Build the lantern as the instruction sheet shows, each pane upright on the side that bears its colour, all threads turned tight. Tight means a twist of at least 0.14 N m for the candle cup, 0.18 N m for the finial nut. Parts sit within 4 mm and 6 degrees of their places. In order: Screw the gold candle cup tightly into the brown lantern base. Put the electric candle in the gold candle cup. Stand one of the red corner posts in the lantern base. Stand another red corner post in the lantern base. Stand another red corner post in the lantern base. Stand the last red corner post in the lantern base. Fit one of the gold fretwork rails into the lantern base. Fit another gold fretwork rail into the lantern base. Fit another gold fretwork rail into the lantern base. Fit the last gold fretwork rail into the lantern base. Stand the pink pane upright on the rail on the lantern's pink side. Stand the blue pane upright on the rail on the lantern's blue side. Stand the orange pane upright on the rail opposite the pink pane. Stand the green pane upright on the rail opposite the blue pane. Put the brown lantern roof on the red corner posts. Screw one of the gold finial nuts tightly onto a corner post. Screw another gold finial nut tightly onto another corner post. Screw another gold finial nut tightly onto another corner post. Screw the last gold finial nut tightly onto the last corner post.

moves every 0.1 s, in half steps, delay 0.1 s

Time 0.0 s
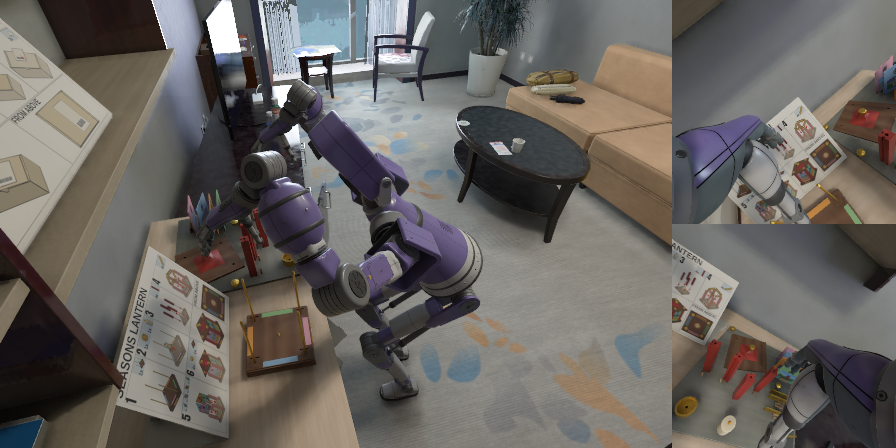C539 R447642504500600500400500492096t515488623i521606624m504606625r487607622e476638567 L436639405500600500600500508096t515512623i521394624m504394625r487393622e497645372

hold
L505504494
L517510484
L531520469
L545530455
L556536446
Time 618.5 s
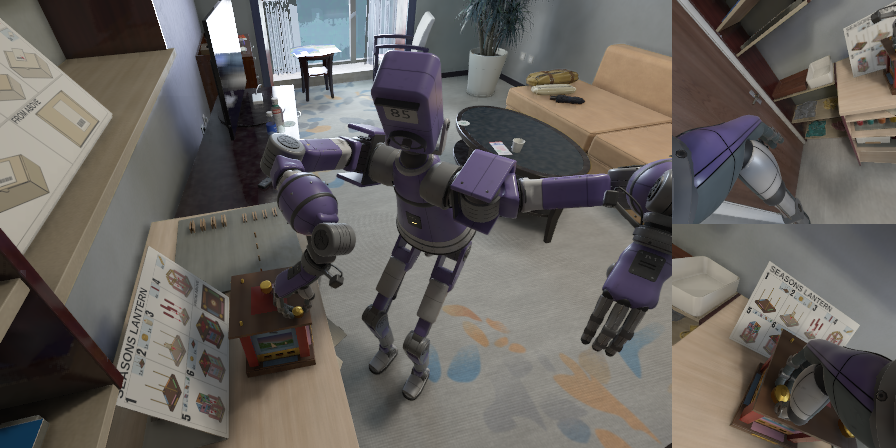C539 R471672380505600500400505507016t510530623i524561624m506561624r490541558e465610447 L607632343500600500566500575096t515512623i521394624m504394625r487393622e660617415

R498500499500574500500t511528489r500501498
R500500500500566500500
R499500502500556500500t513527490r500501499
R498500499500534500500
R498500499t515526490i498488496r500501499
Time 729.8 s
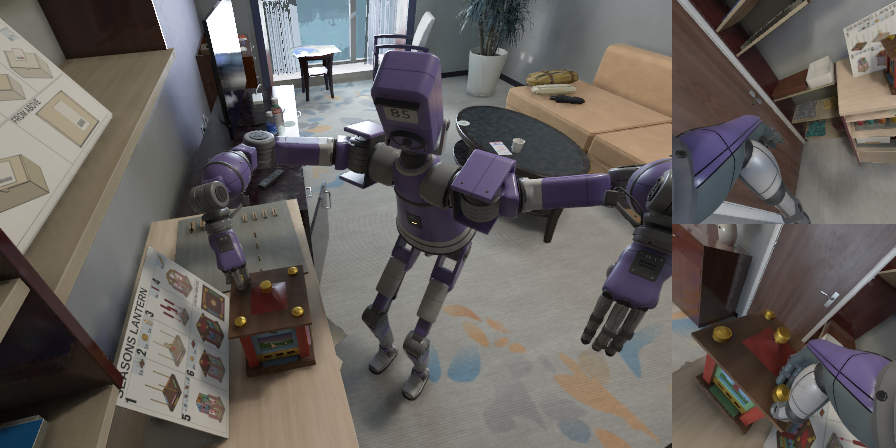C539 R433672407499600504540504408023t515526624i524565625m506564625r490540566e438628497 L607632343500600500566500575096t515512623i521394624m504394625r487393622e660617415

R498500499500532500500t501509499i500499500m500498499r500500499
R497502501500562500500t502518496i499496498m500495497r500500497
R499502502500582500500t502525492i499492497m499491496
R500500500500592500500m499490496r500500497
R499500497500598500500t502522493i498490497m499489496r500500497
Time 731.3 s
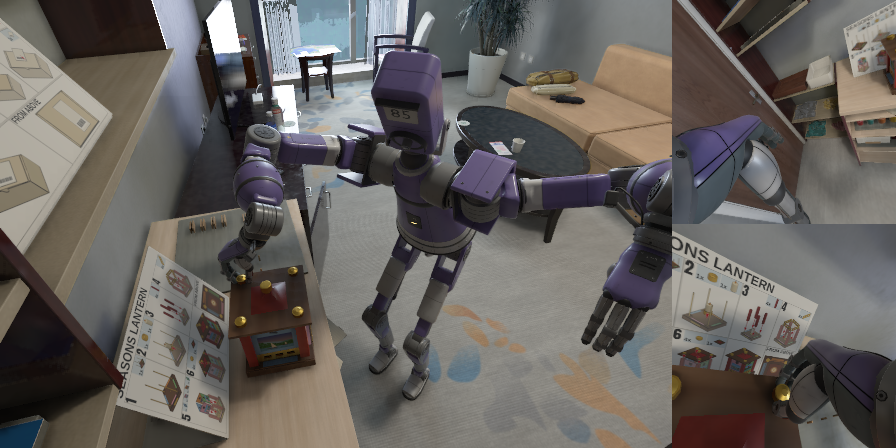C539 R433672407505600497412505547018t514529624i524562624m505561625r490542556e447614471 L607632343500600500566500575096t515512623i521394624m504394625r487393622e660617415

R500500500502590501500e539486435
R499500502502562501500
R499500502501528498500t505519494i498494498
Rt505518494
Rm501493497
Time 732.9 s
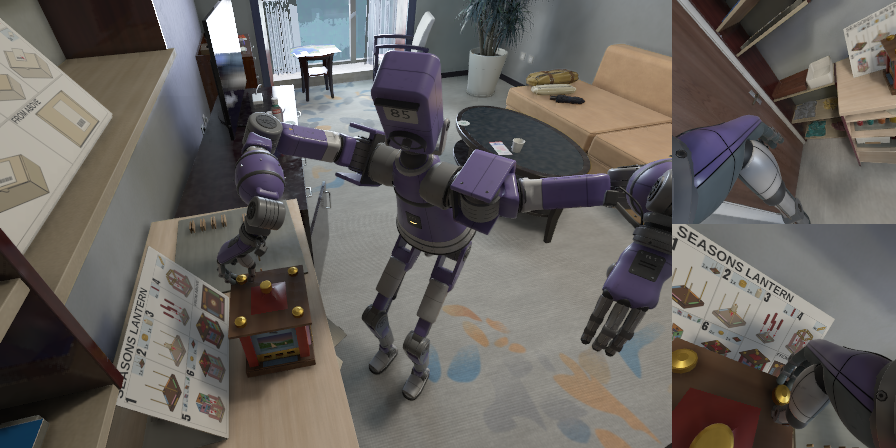C539 R433672407504600501401505484029t513523624i523567624m505568625r490543555e445609484 L607632343500600500566500575096t515512623i521394624m504394625r487393622e660617415

R501500498498392499500t501500500i500501500m501502500r500498505
R503500499498390499500i500502501r500499505
R502500501498396499500r500499505e486532563
R500502500498400499500t501501501i500502501r500499505
R498502499501404498500r500499504
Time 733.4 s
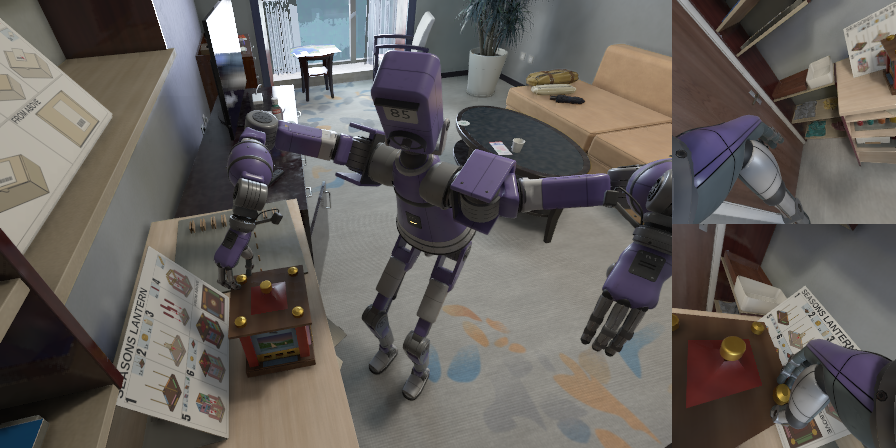C539 R433672407502600504456504410031t514523624i523569625m506570625r490541561e440616502 L607632343500600500566501575096t515512623i521394624m504394625r487393622e660617415

R498502499501404498500
R500502500500406500500i501501500e487556487
R502502501498412499500
R502502501498424499500
R503502499500452500500
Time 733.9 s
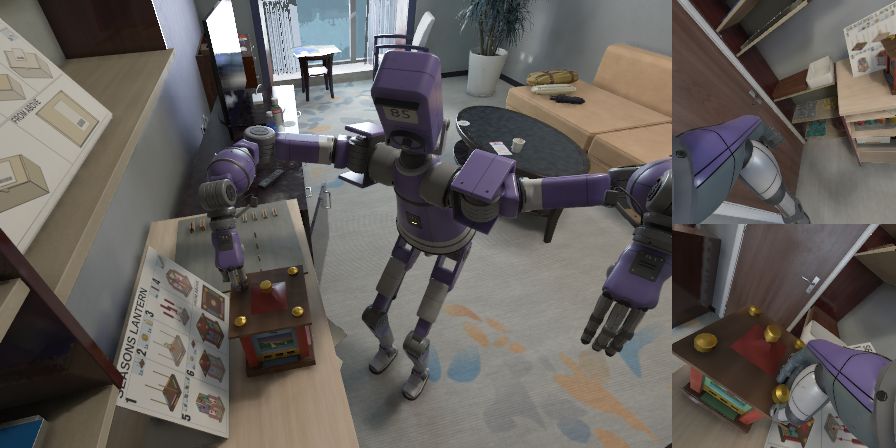C539 R433672407499600503533504406031t515524625i524570625m506570625r490541564e438627499 L607632343500600500566500575096t515512623i521394624m504394625r487393622e660617415

R501500498500480500500
hold
hold
R500500500502502501500t500505500i500497500m500498501r500500502
Rt500507500i500495500m500496501
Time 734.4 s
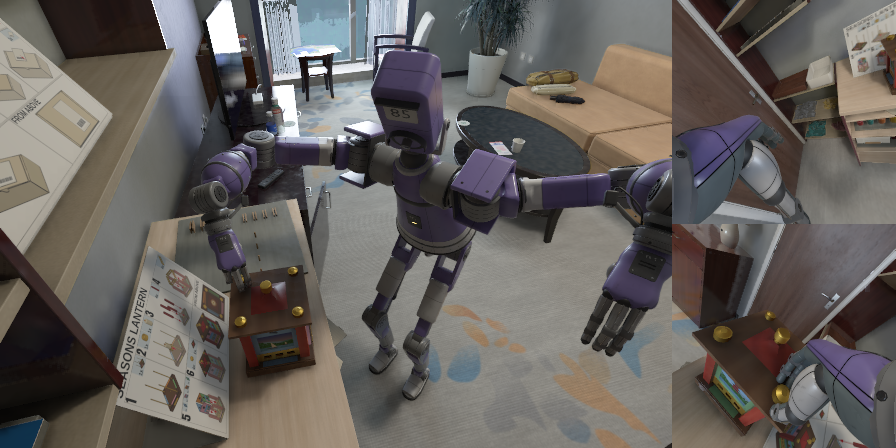C539 R433672406499600504541504409030t515525625i524570625m506569625r490541564e438628497 L607632343500600500566500575096t515512623i521394624m504394625r487393622e660617415

R500502500
R499502502500502500500t500501499i500495500m500495500
R500502500t501505498i499499499m500498499
R500502500500506500500t501512497i499496499m500496498r500500498
R498500499500532500500t502520495i499493498m500494497r500500497
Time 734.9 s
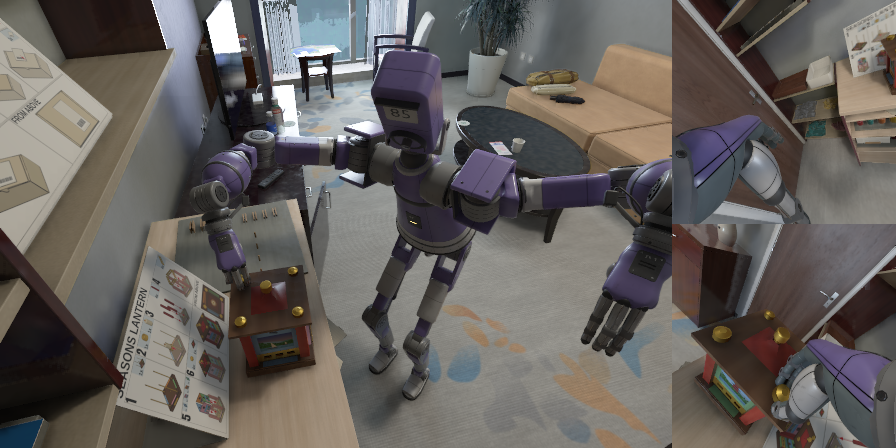C539 R433672407499600504539504408021t514528624i524564625m506564625r490541566e438628497 L607632343500600500566500575096t515512623i521394624m504394625r487393622e660617415

R498500499500562500500t503525492i499491497m500491496
R501500498500582500500t503523492i498490497r500500497
R499500497500594500500r500500497
R499500497500600500500
R499500497500598500500t505522493r500500497e506468483
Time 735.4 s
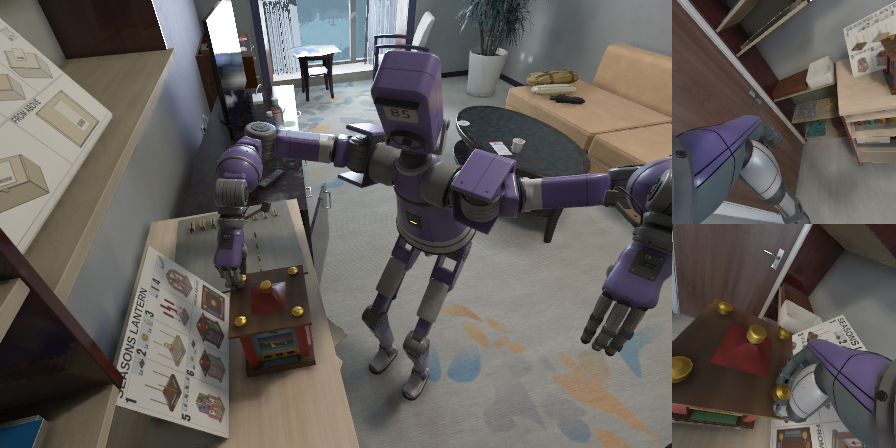C539 R433672407502600504468505405018t513531624i524563625m506563624r490541561e439623503 L607632343500600500566500575096t515512623i521394624m504394625r487393622e660617415

R498500499500600500500t505521493
R496500498502606501500e510466445
R496500498502610501500t505520493m500493497r500501497
R496500498502612501500i499492498m500493498e519472413
R496500500502610501500t504519494m500494498
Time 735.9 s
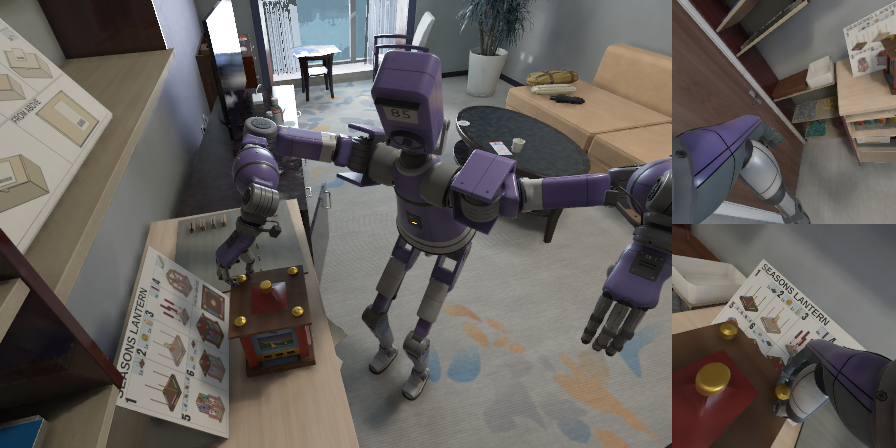C539 R433672407505600500405505470018t513530624i523563625m506562624r490541557e441615489 L607632343500600500566500575096t515512623i521394624m504394625r487393622e660617415

R497500501502612501500i499493498r500501499
R497500501502610501500r500502499e530496410
R497500501503610499500t505519494i499494498m499495498e538488412
R499500502503602499500t505518494e543480419
R499500502503592499500t505518495e539488437
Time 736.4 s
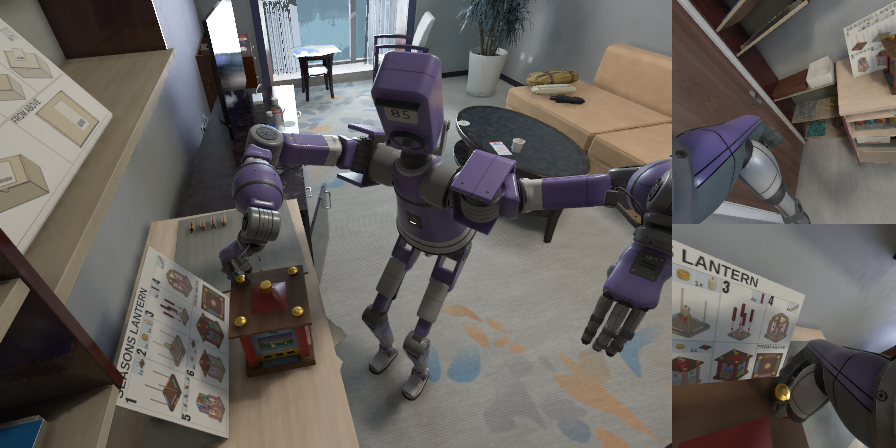C539 R433672407504600496422505562018t513530624i524563625m506562624r490544555e450612467 L607632343500600500566500575096t515512623i521394624m504394625r487393622e660617415

R498500504503562499500
R498500504503528499500
Rt505519494
hold
Rt505518495
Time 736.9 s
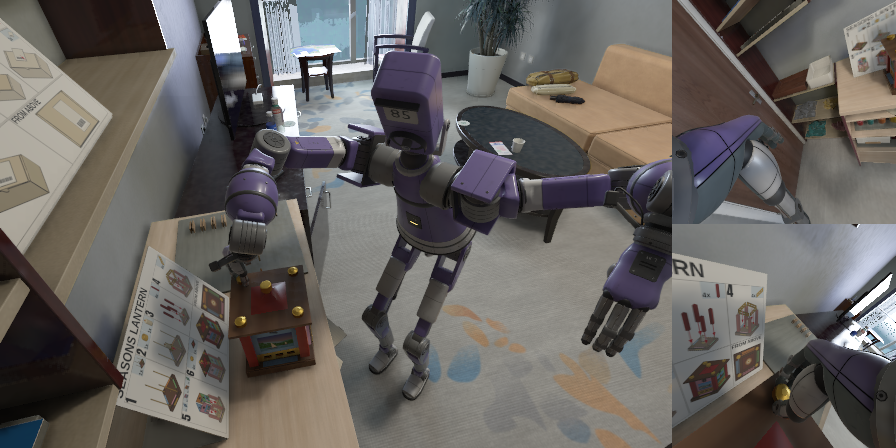C539 R433672407502600496442504581018t514530624i524563625m505562624r490544555e453612461 L607632343500600500566500575096t515512623i521394624m504394625r487393622e660617415

Rt502508498i499497499m500498499
Rt499500500i500501500m500501500
R497500501500480500500t500499500
R497500501500450500500t500499500i500502500m500502500
R497500501501422498500t500499500i500503500m500503500e481480551
R500500500501404498500t500498499i500504500m500504500
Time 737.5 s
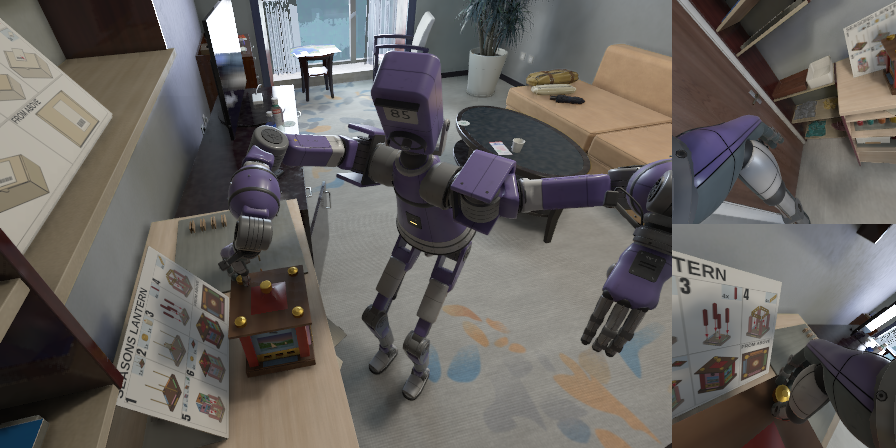C539 R433672407504600497419504558024t514526625i524565625m505564624r490544555e450610467 L607632343500600500566500575096t515512623i521394624m504394625r487393622e660617415

R500500500500396500500t501496499i500505500m500504500r500498504e473486576
R500500500498392499500i500506501m501503501r500499505
R501500498498388499500t501499500m501502501r500499505
R501500498500392500500i500501501r500499506e476514589
R501502498500390500500m500501500
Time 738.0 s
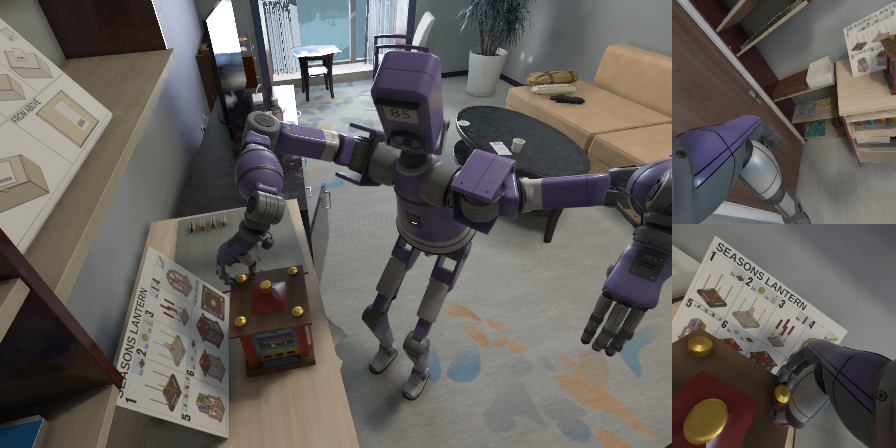C539 R433672407504600501406504466032t514523624i524571625m506569625r490542561e443610489 L607632343500600500566500575096t515512623i521394624m504394625r487393622e660617415

R503502499501390498500r500499504
R502502501499396497500i500499500r500499502e486532563
R500502500498400499500
R498502499500404500500
R500502500500406500500
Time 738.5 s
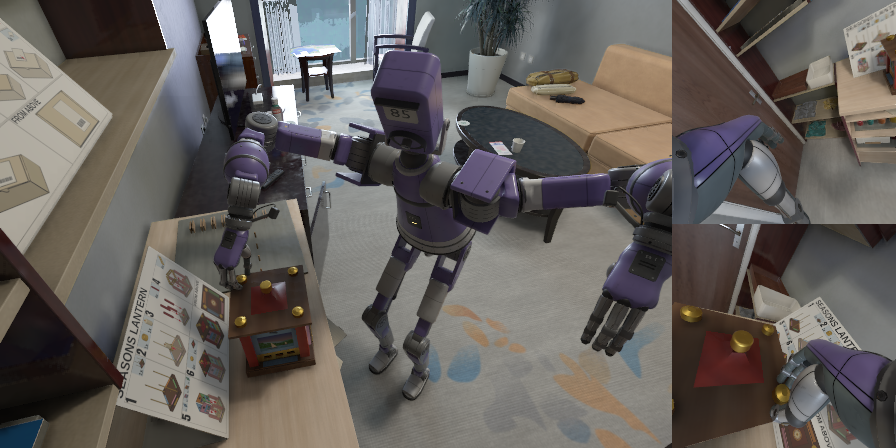C539 R433672407501600504472504404032t515523624i524570626m506570625r490540566e440618503 L607632343500600500566500575096t515512623i521394624m504394625r487393622e660617415

R500502500500406500500e487558487
R500502500500414500500
R500502500500424500500
R502502501500452500500
R502502501500480500500
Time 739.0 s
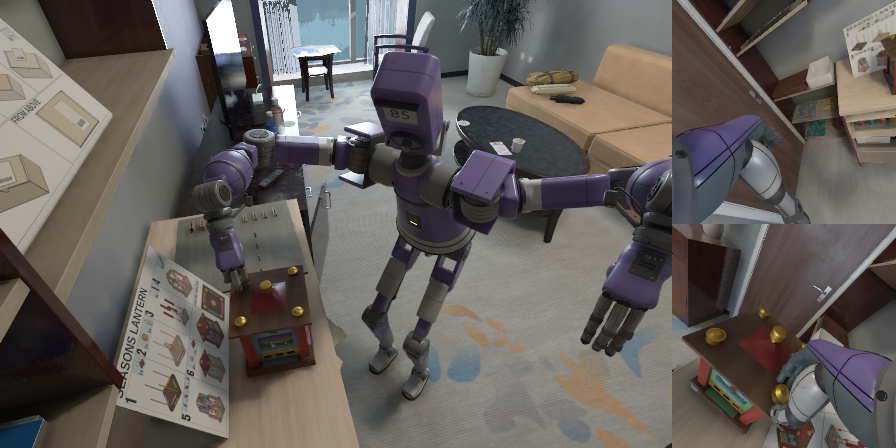C539 R433672406499600503540504408031t515523624i523570626m506570625r490540566e438628497 L607632343500600500566500575096t515512623i521394624m504394625r487393622e660617415

hold
hold
Rt500503500i500496500m500498500
Rt500505500i500494500m500495500
R500502500500502500500
Rt500504500i500494500m500495500
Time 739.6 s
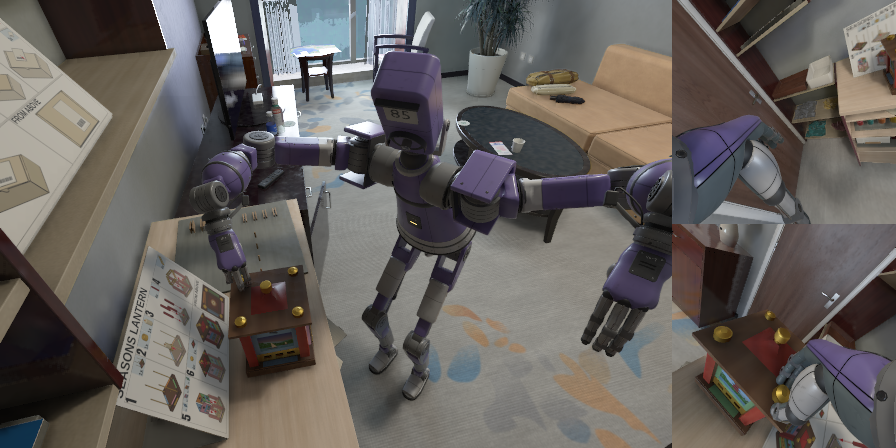C539 R433672407499600503541504409025t515526624i524566626m506566625r490540566e438628497 L607632343500600500566500575096t515512623i521394624m504394625r487393622e660617415

Rt501502500i500498500m500500499
R498502499502506501500t501509498i499496499m500498499r500500499
R498502499502532501500t502517495i499493497m500494497r500500497
R498502499500562500500t502523492i499490496m500491496
R498500499500582500500t502521493m500492497r500500497
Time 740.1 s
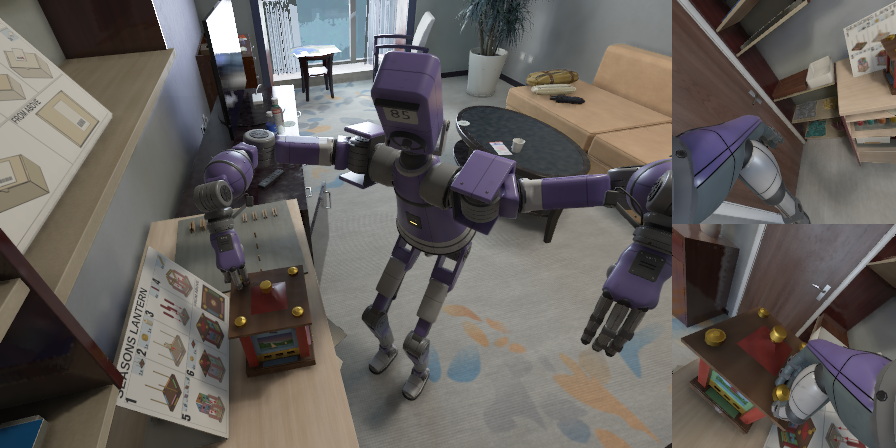C539 R433672407499600504519504402018t515529624i524562625m506564624r490540563e438627501 L607632343500600500566500575096t515512623i521394624m504394625r487393622e660617415

R498500499500594500500t502521493i498490497m499491497r500500497
R498500499500600500500m499490497e506466501
R496500500500598500500r500500497
R496500500500602500500t503520493r500501497
R496500500500606500500e509470446
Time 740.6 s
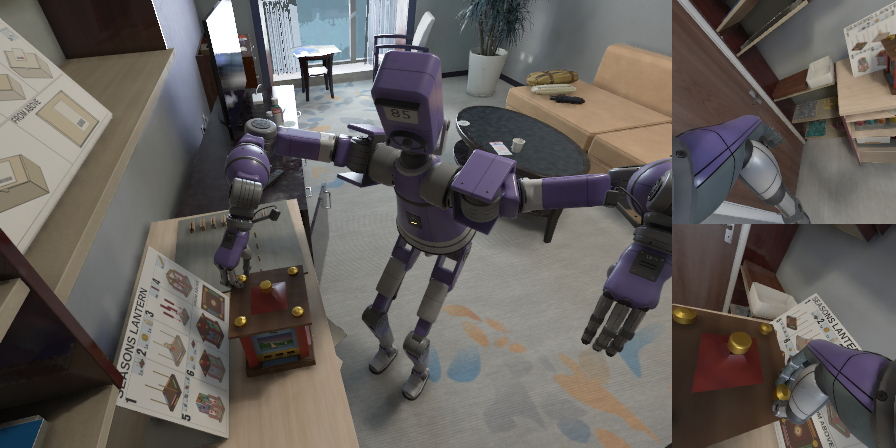C539 R433672407503600504437505422018t515530624i524562625m506563624r490541559e439620500 L607632343500600500566500575096t515512623i521394624m504394625r487393622e660617415

R496500500500610500500
R496500503500610500500r500501498
R496500503500610500500t501517495i499493498m500493497e522480412
R496500503500610500500t501519494i499492497
R498500504502612501500m500493497r500501499
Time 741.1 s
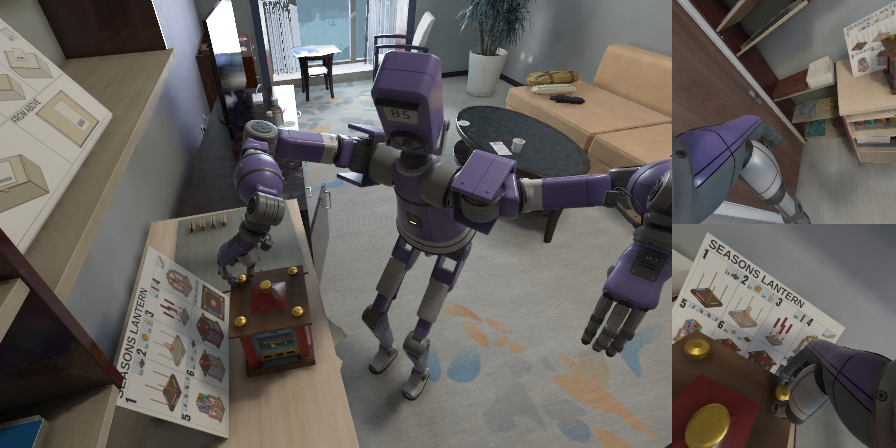C539 R433672407505600499401505510018t515529624i524561625m506562624r490542556e444614479 L607632343500600500566500575096t515512623i521394624m504394625r487393622e660617415

R500502504503610499500e537490413
R500500504501602498500t502520494i499493498e544472426
R500500504500588500500e539482437
R501500503500562500500
hold
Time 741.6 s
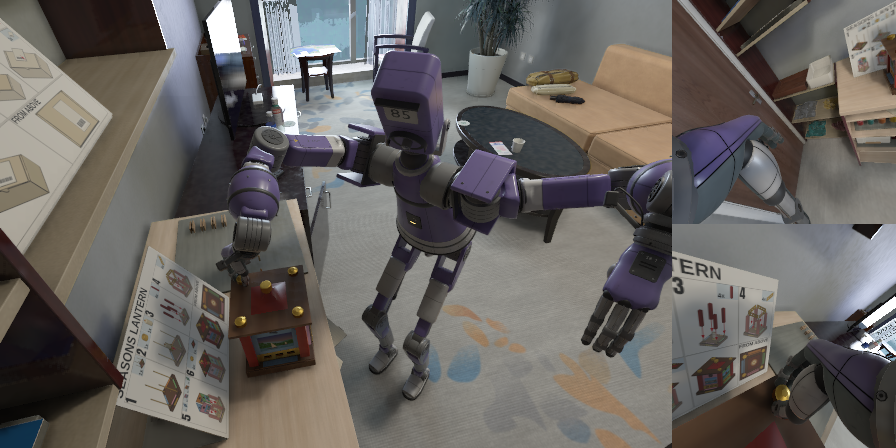C539 R433672407502600496439504580018t515529624i524561625m506563624r490543556e452612462 L607633342500600500566500575096t515512623i521394624m504394625r487393622e660617415

R499500502501506498500
hold
hold
R499500502498500499500t502519494i498494498
Rt502518494e502492501
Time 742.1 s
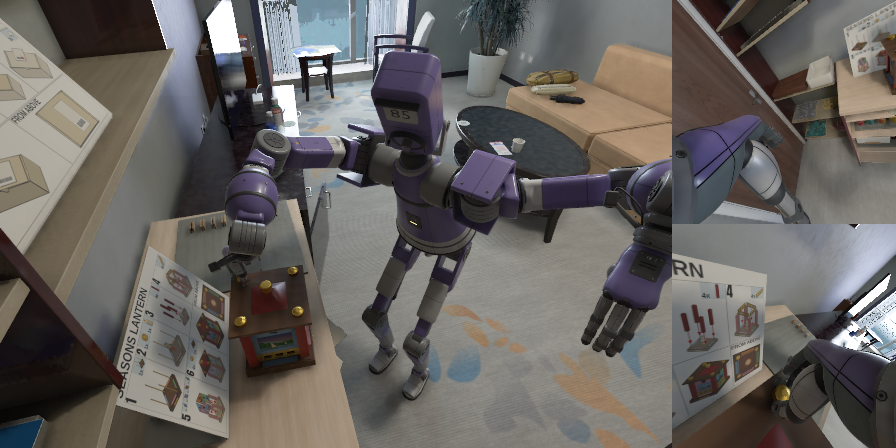C539 R433672407502600497442504582018t515529624i524561625m506563624r490543556e453612461 L607632342500600500566500575096t515512623i521394624m504394625r487393622e660617415

Rt501509498i499497499m500497499
Rt501500500i501500500m500501500
R499500502499478497500t500499500i501501500
R499500502499448497500t500499500i500502500m500502500
R500500500500422500500t500499500i500503500m500502500
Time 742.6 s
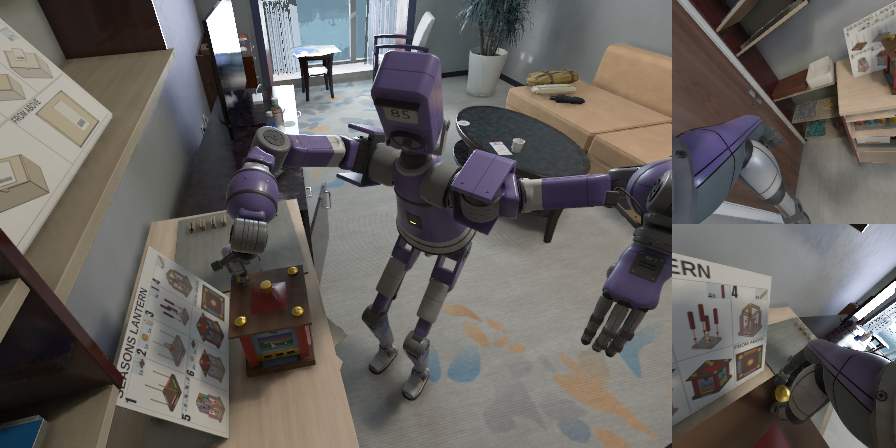C539 R433672407503600497430505571023t516525625i524562625m506564624r490543556e452610464 L607632342500600500566500575096t515512623i521394624m504394625r487393622e660617415

R500500500500402500500t499498499i500504500m500504500e475482568
R501500498498390499500t499497499i500504500
R501502498498392499500t500498500e470498586
R501500498500392500500i500503500m500502500r500499503
R501500498500390500500r500499504e475514590
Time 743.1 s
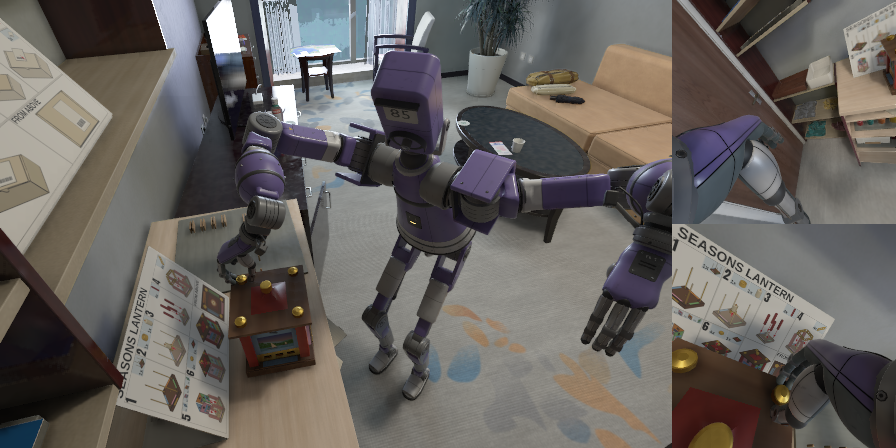C539 R433672407504600501401504485030t515523624i524567625m506568624r490543556e445609484 L607632343500600500566500575096t515512623i521394624m504394625r487393622e660617415

R501500498498390499500t500501500i500502500r500499504
R501500498498392499500r500499503
R500502500498396499500m500500501r500499504e486532563
R500502500500400500500m500501501r500499504
R500500500501404498500i500501501r500499504
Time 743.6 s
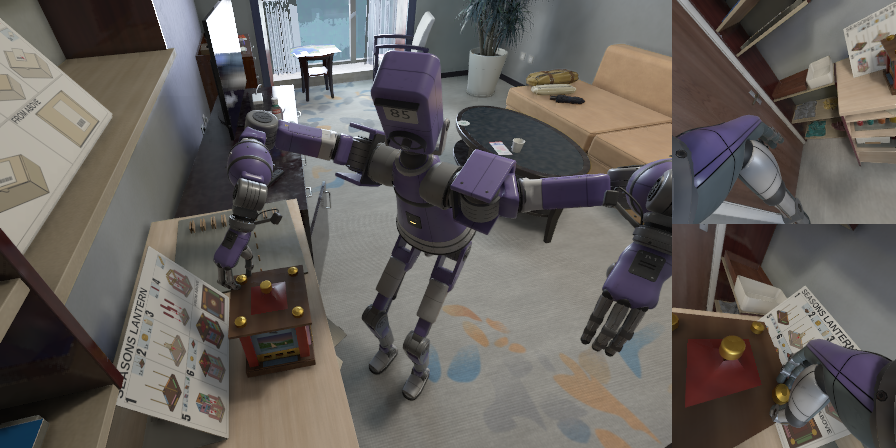C539 R433672407502600504456504411031t515523624i524569625m507569625r490541563e440616502 L607632343500600500566500575096t515512623i521394624m504394625r487393622e660617415

R501500498501404498500
R501500498498404499500r500500501e487558491
R500502500498410499500
R499502502498422499500
R502502501500452500500r500500501
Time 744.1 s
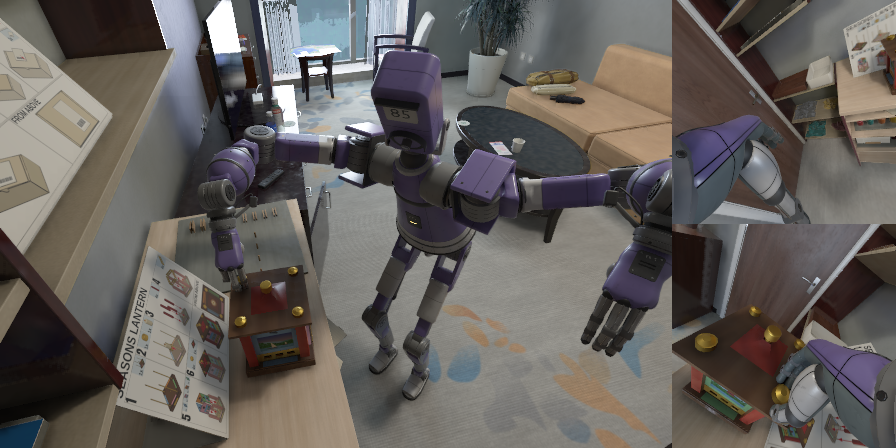C539 R433672407499600504534504406031t515523624i524570626m507570625r490540565e438627498 L607632343500600500566500575096t515512623i521394624m504394625r487393622e660617415

hold
hold
hold
Rt500503500i500496500m500497500
Rt500505500i500494500m500495500
R500502500500502500500i500493500m500495500
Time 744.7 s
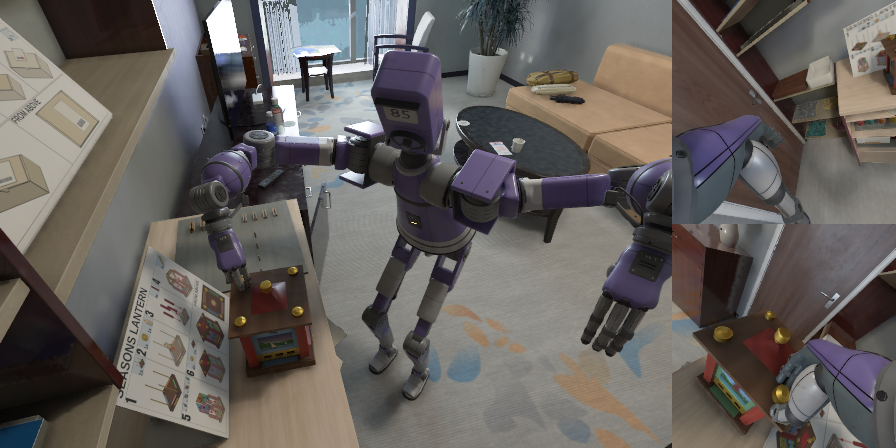C539 R433672407499600504541504409027t515526624i524567626m507567625r490540566e438628497 L607632343500600500566500575096t515512623i521394624m504394625r487393622e660617415

Rt500504500i500494499m500495500
Rt500501500i499498500m500499500
R498502499500506500500t501509497i499496498m500496498r500500499
R497500501500532500500t502518494i498492497m499492496r500500497
R497500501502562501500t502522493i498490497m499490496
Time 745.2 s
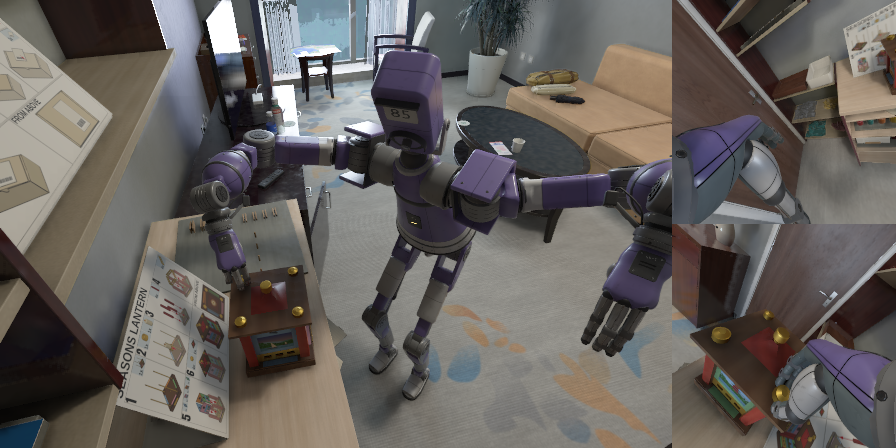C539 R433672407499600504532504405019t515529624i524563625m506564625r490540565e438627499 L607632343500600500566500575096t515512623i521394624m504394625r487393622e660617415

R497500501502584501500r500500497
R498500499500594500500i498489497r500500497
R498500499500600500500m500490496
R496500500500600500500r500500497e506468487
R496500500500602500500t502519494i498490497m500491496r500501497
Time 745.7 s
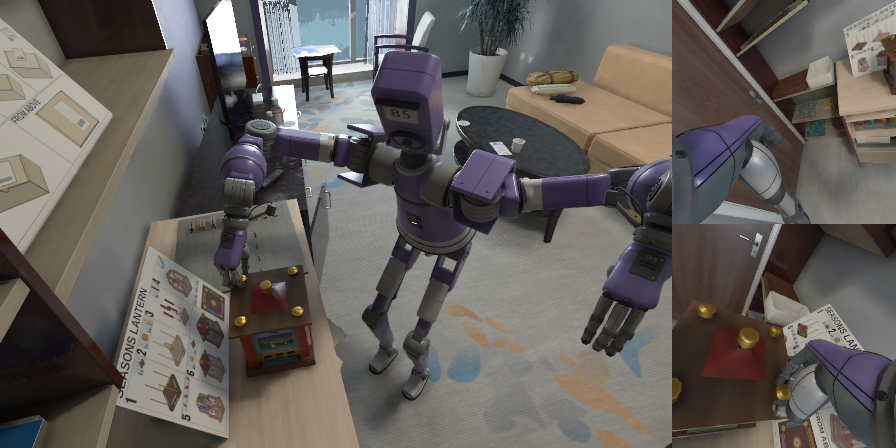C539 R433672407503600504453505412018t515530624i524562625m506563625r490540560e439621502 L607632343500600500566500575096t515512623i521394624m504394625r487393622e660617415

R496500500500608500500
R497500501500610500500t502517494i498491497m500492497r500501498e514470428
R496500503502612501500m500493497r500501498
R496500503502610501500e523478411
R498500504500610500500t501517495r500501499
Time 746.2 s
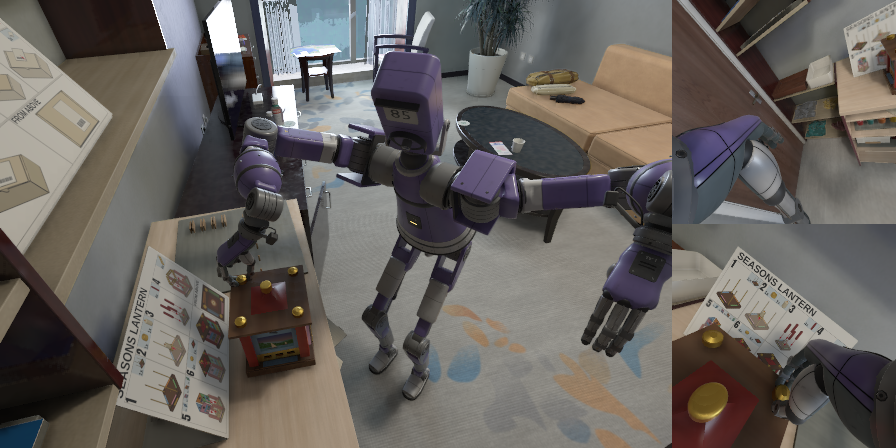C539 R433672407505600500401505491018t515529624i524562625m506562624r490542556e443614484 L607632342500600500566500575096t515512623i521394624m504394625r487393622e660617415

R498500504500608500500e529496412
R498500504503610499500t501519494r500501499e538488416
R500500504503600499500e540484424
R500500504500586500500e534490441
R500500504500560500500
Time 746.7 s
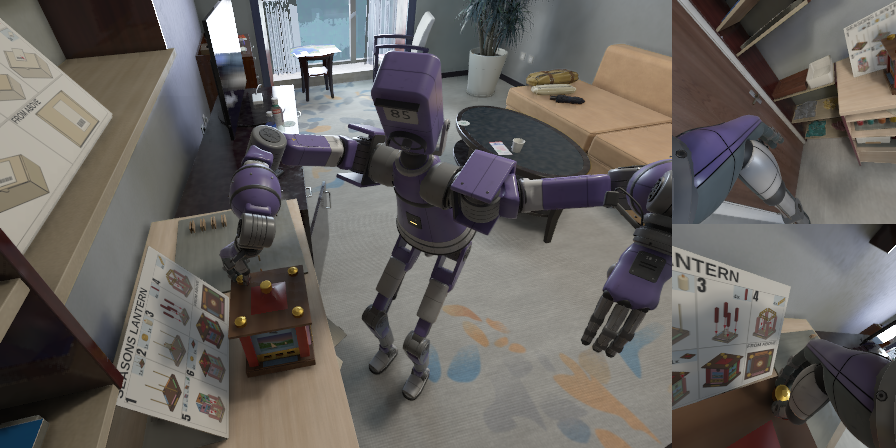C539 R433672407503600496433505574018t514529624i524561625m506562624r490543555e452611464 L607633342500600500566500575096t515512623i521394624m504394625r487393622e660617415

R501500503500528500500
hold
hold
Rt501513496i499495498m500496498
R501500503499492497500t500504499i500499499m500499499
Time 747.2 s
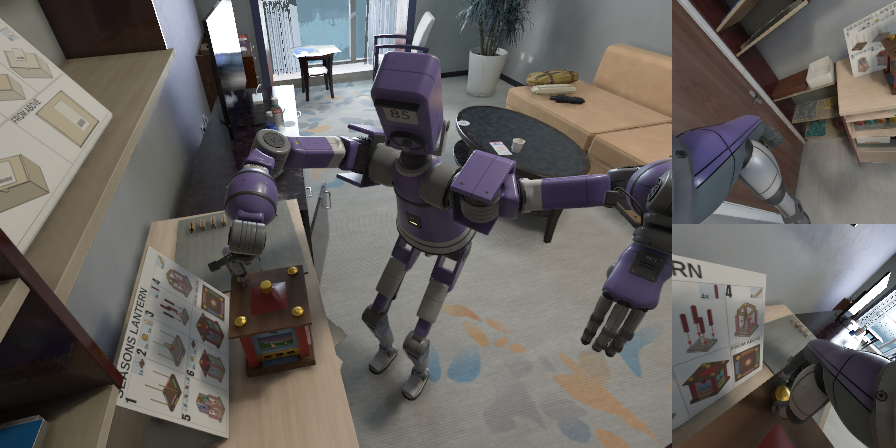C539 R433672407502600496443504582018t514529624i524561625m506562624r490543555e453612461 L607632342500600500566500575096t515512623i521394624m504394625r487393622e660617415

R499500502499466497500t500499500i500501500m500501500
R499500502501436498500t500499500i500501500m500501500e485480544
R499500502500412500500t499498500i500502500m500502500
R500500500498398499500t499499500i500503500m500503500
R499500497498390499500t499498499i500504500m500504500e469494583
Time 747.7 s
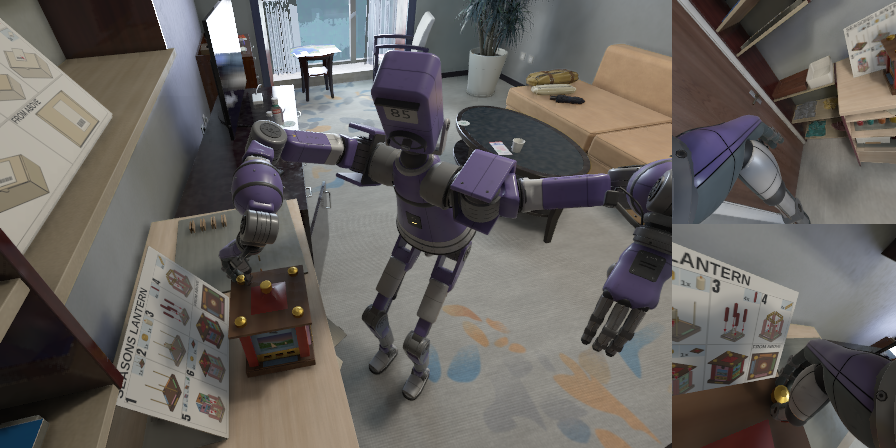C539 R433672407504600498407504536025t514525624i524564625m506565624r490543555e448609473 L607632343500600500566500575096t515512623i521394624m504394625r487393622e660617415

R499500497498388499500
R503500499500392500500t500499500i500503500r500500501e475506590
R503500499500390500500r500499502
R503500499498392499500i500502501m500501501r500499503
R501500498498392499500r500498504e483534574
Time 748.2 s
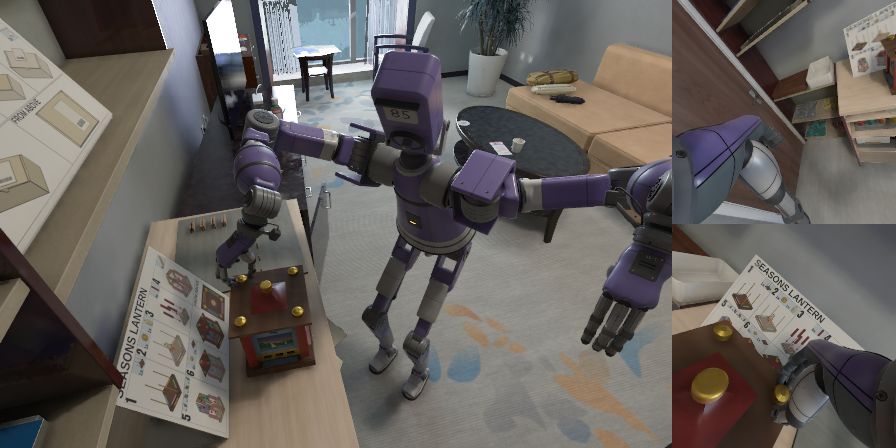C539 R433672407503600503419504441030t514523624i524568625m506568624r490542557e442612495 L607632343500600500566500575096t515512623i521394624m504394625r487393622e660617415

R500500500498396499500t501500500r500499504
R501502498499402497500i500501500r500499503
R501502498499406497500
R501502498500404500500
R500500500499408502500e488554483
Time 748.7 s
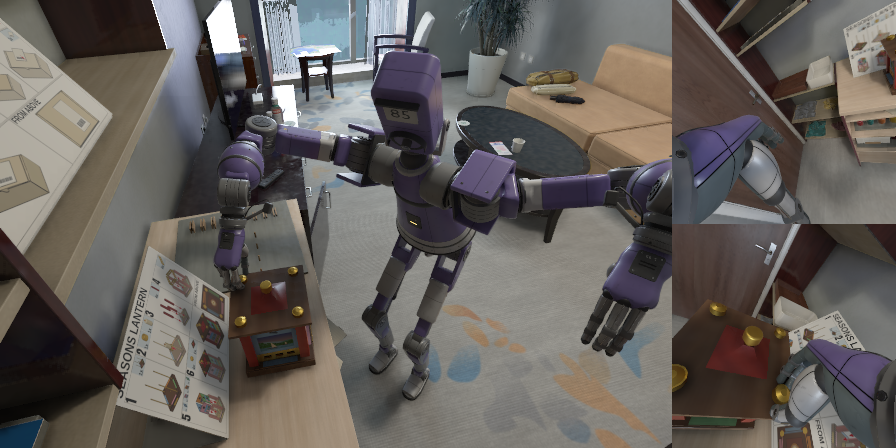C539 R433672407501600505495505400030t515524624i524569625m506569625r490541561e439621502 L607632343500600500566500575096t515512623i521394624m504394625r487393622e660617415

R502502501498414499500
R502502501498434499500m500501500r500500502
R500500500500464500500
hold
Rr500500501
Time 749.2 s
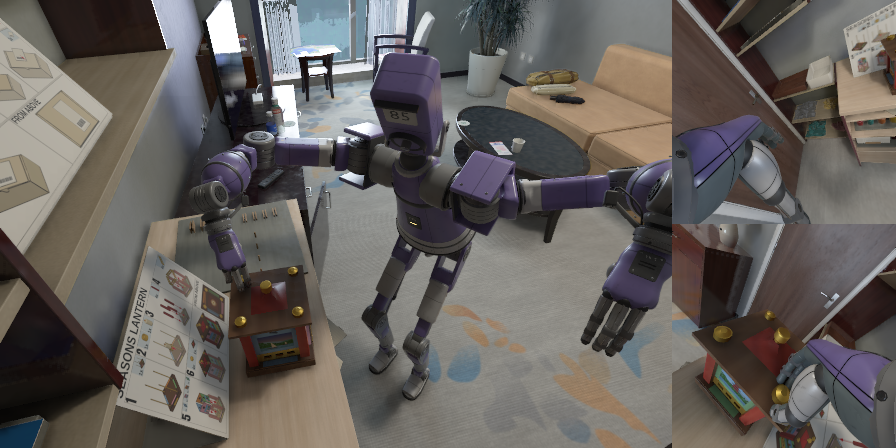C539 R433672407499600504542504409031t515524624i524569625m506569625r490541563e438629497 L607632343500600500566500575096t515512623i521394624m504394625r487393622e660618415

Rr500499502
Rt500504500i500495500m501495500r500499503
hold
R500500500500502500500t500504500i500495500m500495500
Rt500504500i500496500m500496500
R500500500500502500500t500501500i500499500m500499500
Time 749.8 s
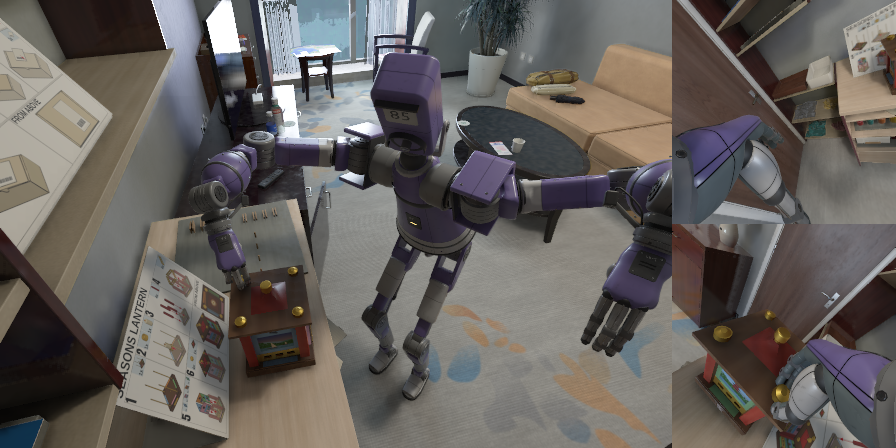C539 R433672407499600504541504409022t515527624i524564626m506564625r490540566e438628497 L607632343500600500566500575096t515512623i521394624m504394625r487393622e660618415

Rt501509498i499495499m500496498r500501498
R500502500500516500500t502516495i499492497m499493496r500500497
R500502500500544500500t502519494i499491497m499492496
R499500502500572500500t503520494i499490497m500491497r500500497
R500500500500588500500r500500497e505468530
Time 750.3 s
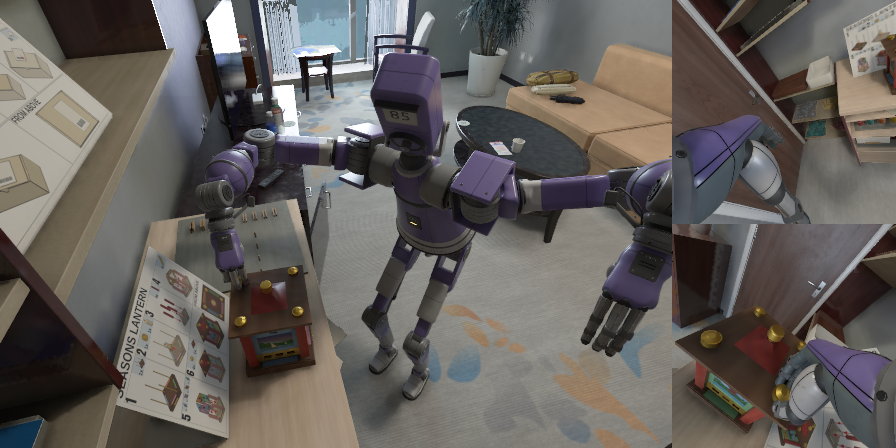C539 R433672407500600504513504401018t514529624i524563625m506563624r490540563e438627501 L607632343500600500566500575096t515512623i521394624m504394625r487393622e660618415

R498500499500596500500t504521494i498489497m500490497
R498500499500598500500t504521493r500500497
R500500500500600500500t503520493
R499500502500606500500t503519494i498490497m499492497r500501497
R497502501500608500500t503517495i498491497e511468438
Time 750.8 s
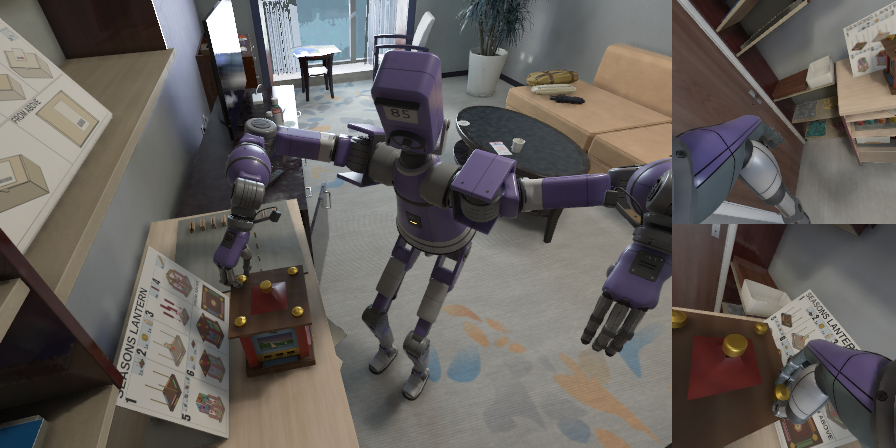C539 R433672407503600502431504428018t515530624i524563625m506562625r490541559e439619499 L607632343500600500566500575096t515512623i521394624m504394625r487393622e660617415

R497502501503608499500t503516495m500493497r500501498
R497500501503610499500t503516495i498492497r500501498
R497500501500610500500t502515496m500495498e523484409
R499500502500610500500r500501499
R499500502500612500500t502517495i499493498e532492413
